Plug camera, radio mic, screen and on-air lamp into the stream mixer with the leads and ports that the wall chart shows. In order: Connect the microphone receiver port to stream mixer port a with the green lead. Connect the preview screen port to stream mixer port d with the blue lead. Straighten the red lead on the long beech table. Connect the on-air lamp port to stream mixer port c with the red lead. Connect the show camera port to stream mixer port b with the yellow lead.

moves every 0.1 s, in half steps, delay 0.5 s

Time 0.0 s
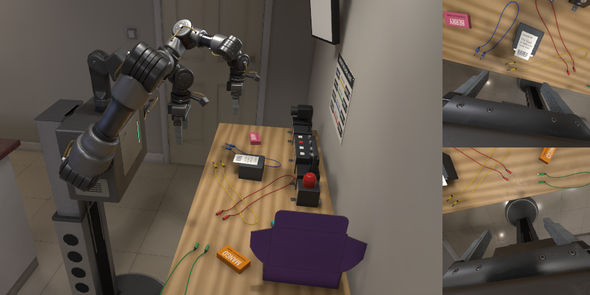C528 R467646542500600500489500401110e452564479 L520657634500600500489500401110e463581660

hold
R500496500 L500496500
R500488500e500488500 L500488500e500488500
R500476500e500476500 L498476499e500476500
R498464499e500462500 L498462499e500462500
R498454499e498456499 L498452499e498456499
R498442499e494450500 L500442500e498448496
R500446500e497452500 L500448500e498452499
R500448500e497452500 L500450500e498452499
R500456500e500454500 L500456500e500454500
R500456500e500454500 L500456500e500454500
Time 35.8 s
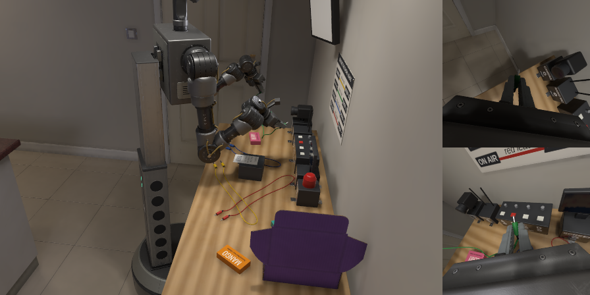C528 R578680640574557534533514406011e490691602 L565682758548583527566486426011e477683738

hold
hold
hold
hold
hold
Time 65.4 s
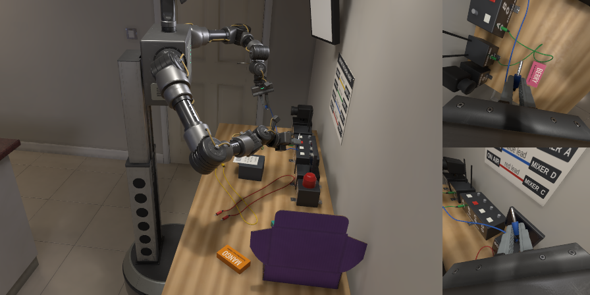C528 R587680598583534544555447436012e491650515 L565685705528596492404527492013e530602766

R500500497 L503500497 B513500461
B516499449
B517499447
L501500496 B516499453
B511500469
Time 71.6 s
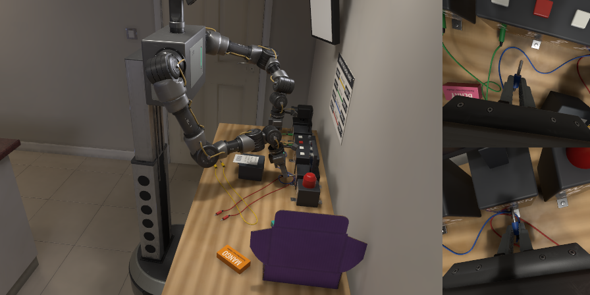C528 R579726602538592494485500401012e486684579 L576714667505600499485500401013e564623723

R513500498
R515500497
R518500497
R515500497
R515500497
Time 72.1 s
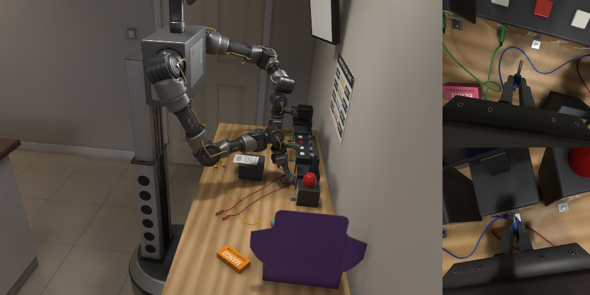C528 R582726602538592494485500401012e488683580 L576714667505600499485500401013e564623723

R518500497
R521500497
R525500495
R527500496
R522500495
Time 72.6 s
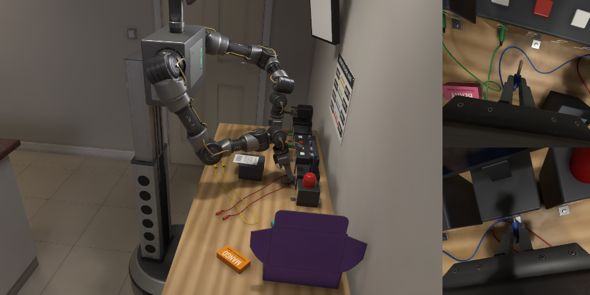C528 R584726601537593494485500401012e490682581 L576714667506600499485500401013e564623723

R518500497
hold
hold
hold
R513500498
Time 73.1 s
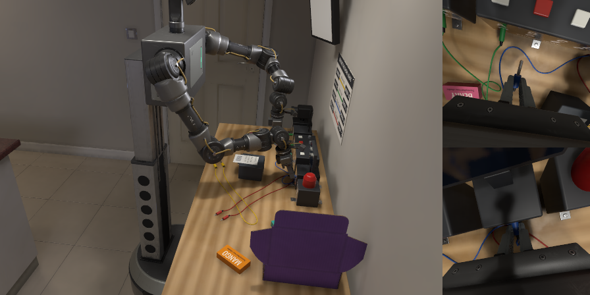C528 R587726601537593494485500401012e492681582 L576714667506600499485500401013e563623723

R510500498
R504500498
R500500500
R497500500
hold
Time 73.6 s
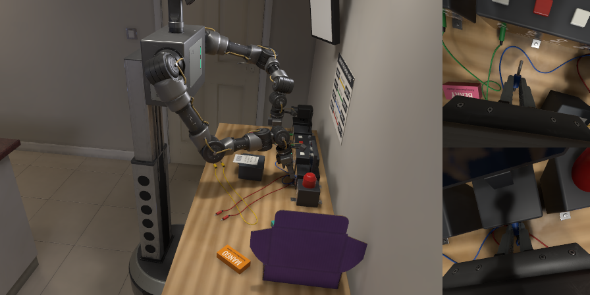C528 R587726601536593495485500401012e493680582 L576714667506600499485500401013e563623723

hold
R497500500
hold
hold
R497500500502500501518
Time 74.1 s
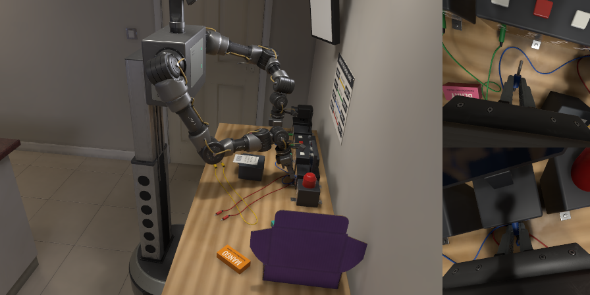C528 R587726601538592495485500401012e492681581 L577714667505600499485500401013e564623723

hold
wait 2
R494490500
R483472501
R468448504498500499500
R452424507500500494500
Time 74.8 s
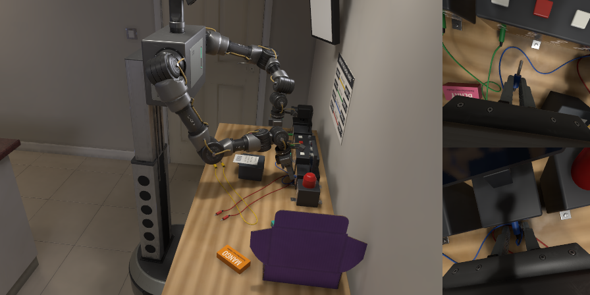C528 R586726601538593495485501401030e491681582 L576714667505600499485500401013e564623723

R443416493501500493500
R440422462501500493500
R446438428499500492500 L499500489
R455460402499500492500 L498502465
R464476388498500493500 L496506431
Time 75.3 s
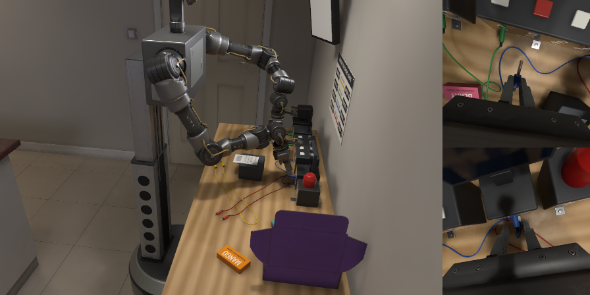C528 R583721601538592495485501401030e490682580 L577714667505600499485500401013e564623723

R471486386498500496500 L495508401503498500500
R477490400498500496500 L494512383
R484494423 L500518377
R489496451497502497500 L507526396
L515536426
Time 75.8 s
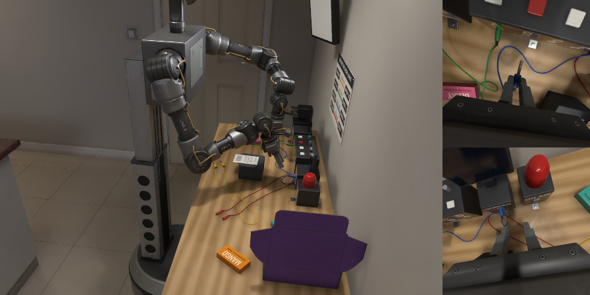C528 R569703588545589495485502401030e479686570 L576714663505600499485500401013e564623721

R498498493 L524544460e482516443
R500500500 L525544482e486514464
L522534495
L511520499
L504506501
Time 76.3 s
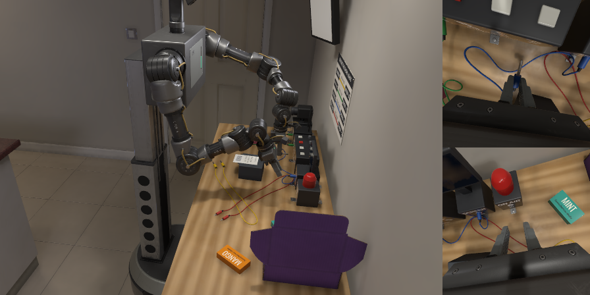C528 R564701569548588494485502401030e470689573 L576719636505600500486501401013e562627693

hold
hold
hold
hold
R502498501
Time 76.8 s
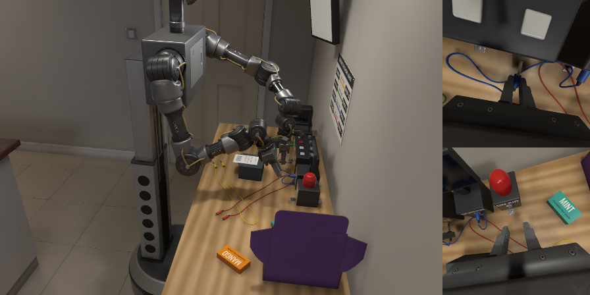C528 R564701569548588493485501401030e470689572 L580727633505600500486501401013e559631684

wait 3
L502500501
L504500501
L506500502
L506500502497498500500
L507500501
L508500499
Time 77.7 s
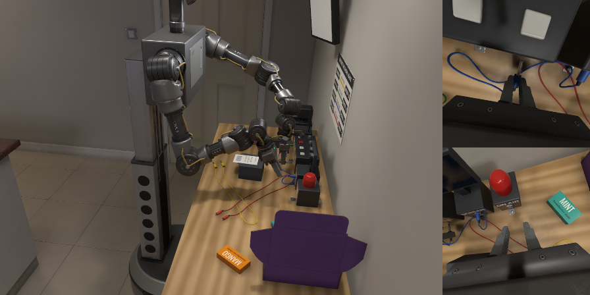C528 R565701569548588493485501401030e470689572 L580727633505600500485501401013e559631684

L511498499
L511498499
L511500499
L510500498
L513500498
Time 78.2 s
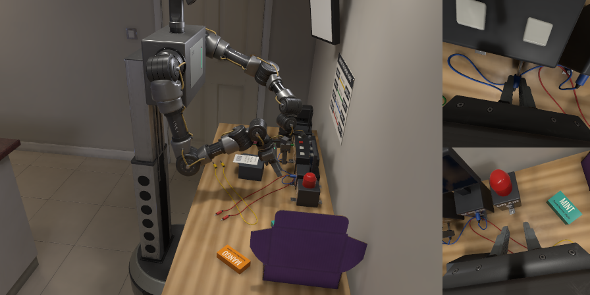C528 R565701569548588493485501401030e470689572 L582727633505600499486500401013e559631685

L518500497
L515502497
L513502498
L514502499
L517502499
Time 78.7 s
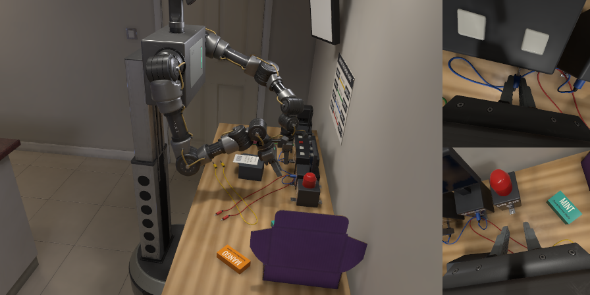C528 R564701569548588493485501401030e470689572 L584727633505600499486500401013e559630683

R503502500 L520502498
L520500498
L521500497
L523502498
L527502496
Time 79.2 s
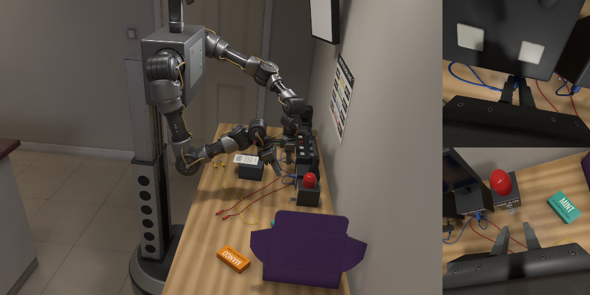C528 R564701569548588493485501401030e470689572 L587727632505600499486499401013e558630681

L529502496
L532502496
L531502497
L527502496
hold
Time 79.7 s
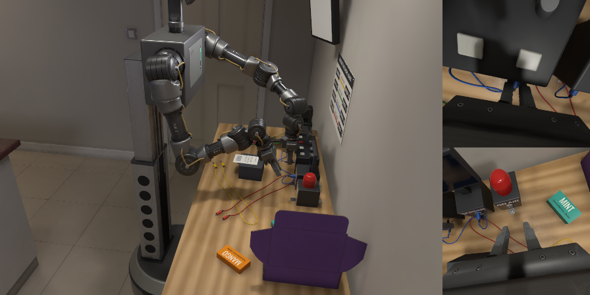C528 R564701569548588493485501401030e470689572 L588727632503600499486500401013e557630678

L517500499
hold
L514500499
L508500499
L503500500
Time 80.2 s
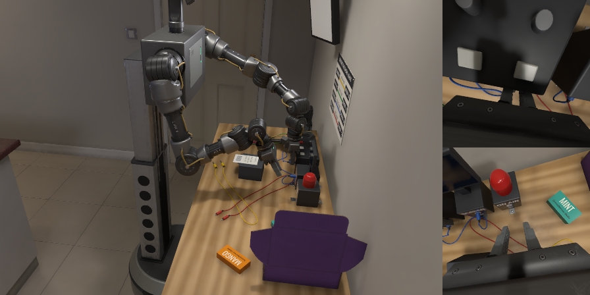C528 R564701569548588493485501401030e470689572 L591727632504600499486500401013e556630674

L500500500
L496500502
L494500500
hold
hold
L497500500500500500517
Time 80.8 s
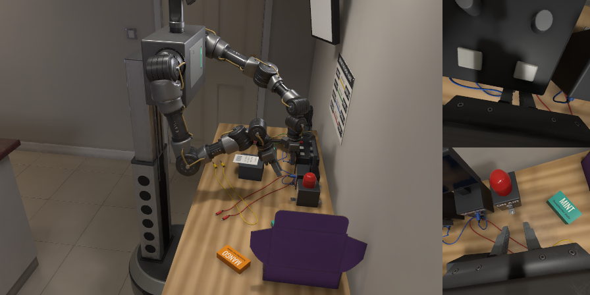C528 R564701569548588493485501401030e470689572 L591727632504600499486500401013e556630675

R497500497 L500498500
R492500478504510498500 L494480500
R488500453508522496500 L487456502
R479500419512538495500 L479426503e529454546
R473500399515550492500 L471408507500504500500
R472500387517560489500 L463404510500518500500
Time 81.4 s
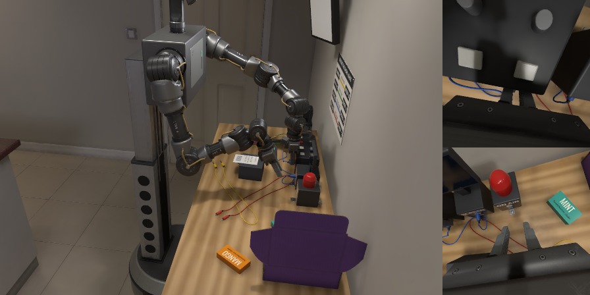C528 R565701569548588493485501401030e470689572 L591727632505600499486499401015e557630677

R474500389519566487500 L456416515503536500500e524440543
R477502397517568486500 L456452518503554500500e518446531
R481500405517570483500 L460486519503566500500e512464523
R483502415515570482500 L466508516503570500500
R486500420512570479500 L467512511504572498500
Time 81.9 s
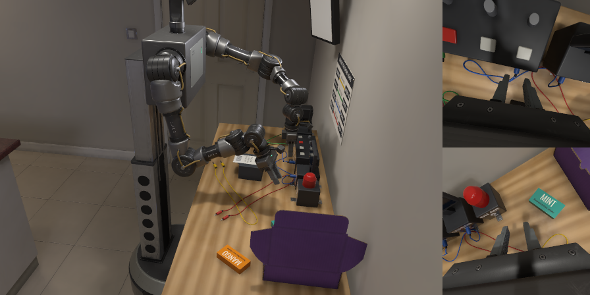C528 R560701552549586488459511409030e467690571 L587712633506600498484499401030e562623685

R488500430510568479500 L467512508503570497500
R489498441508568478500 L465512507501570496500
R495498459507564480500 L466512506500568497500
R498500475504560483500 L466512506500568497494e502494507
R499502486502550486500e544410386 L469512503500568497500e502490504
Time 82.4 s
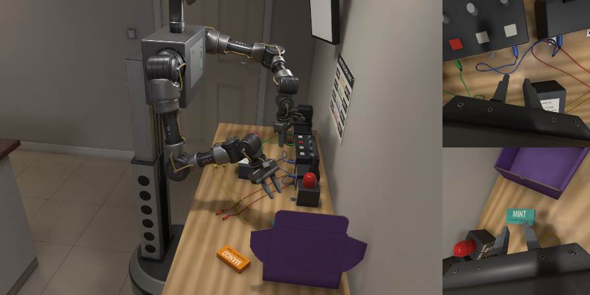C528 R555701531550583474422529445030e461689561 L578704636506600497444501417030e566612693

R498500490501538490500e539432426 L467512501500570497500
R500500500502520494500 L464510499500566497500
L464508496498562496500
L471508494498550496500
R499498502500500500500 L480506496498536499500
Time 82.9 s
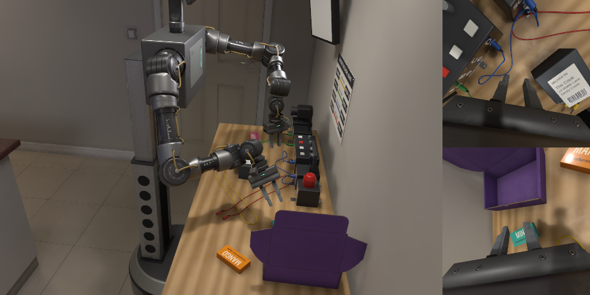C528 R554701518542576450412547499030e461673526 L569707638507600494405505468027e566612696

L490504497500520500500
R500500500
hold
hold
hold
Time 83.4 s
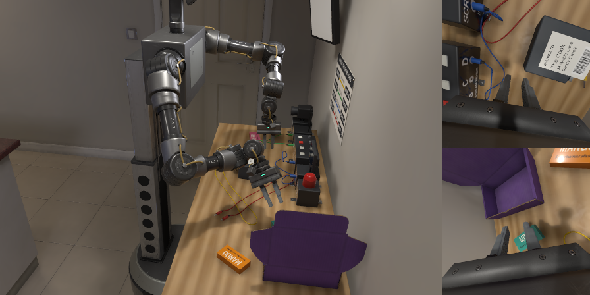C528 R553701517538575446414551510030e466665516 L562710637506599490402508519024e567611696

hold
hold
B500500494
B500500482
B500500467
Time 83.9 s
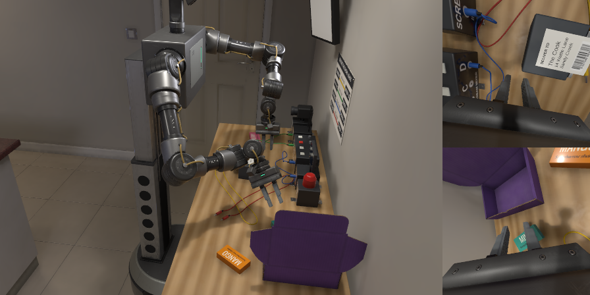C528 R553701517538575445414551510030e466664516 L561710637506599490403508525024e567611696

R498500496 L498498496 B499500455
R497500495 B499500445
R495500496 B499500435
L498500499 B500500429
L498500499500502500500 B499500425
B499500426
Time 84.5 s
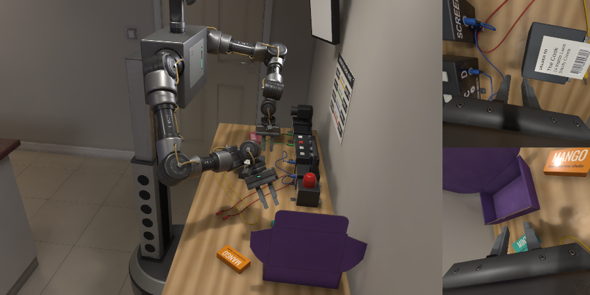C528 R547701512535575443415551515030e459664515 L560710631505599489405508529024e569611690

R499500502 B499500427
B500500432
B499500438
L503500503 B499500447
B500500458
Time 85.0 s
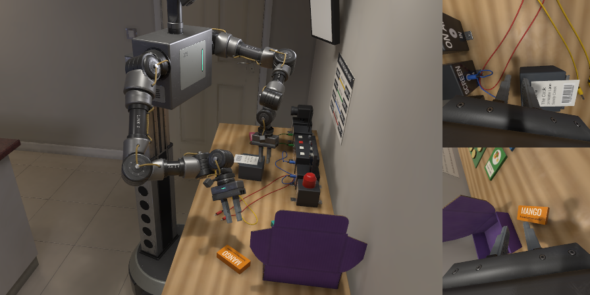C528 R510701490520575437421551535030e426664515 L552710603502599489415508552024e575611658

R503498503 B500500471
B500500486
R506498502 L505500504500498500500
R504498501
hold
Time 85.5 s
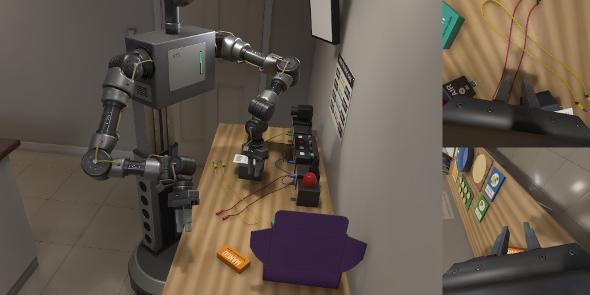C528 R469702479504575434432551553030e394664524 L537710578499599489430508571024e573611626

R500500500
hold
L497500500
hold
hold
